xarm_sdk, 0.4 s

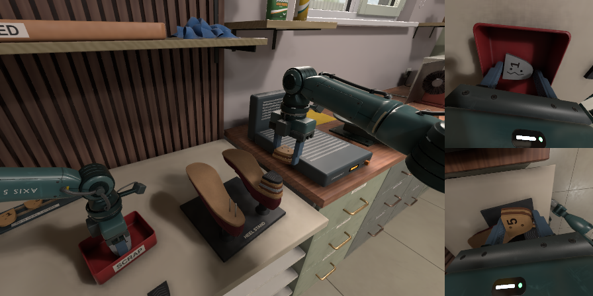R 611 -182 1008, -1 0 -100, -79 -61 0, 55. L 445 264 839, -1 0 -100, -78 -62 0, 65. Base. Head 0 30. Camera 120 0 1316, 87 0 -50, 0 -100 0
right.set_servo_cartesian([611.0, -181.8, 1008.1, 179.9, 0.3, -52.6])
right.set_gripper_position(424)
left.set_servo_cartesian([445.5, 264.4, 838.8, 179.7, 0.1, -51.6])
left.set_gripper_position(505)
base.move(0.0, 0.0, 0.0)
head.move(0.1, 30.0)

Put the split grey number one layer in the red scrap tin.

right.set_servo_cartesian([611.0, -181.8, 1008.3, 179.9, 0.3, -52.6])
right.set_gripper_position(379)
left.set_servo_cartesian([445.5, 264.6, 860.0, 179.7, 0.2, -51.7])
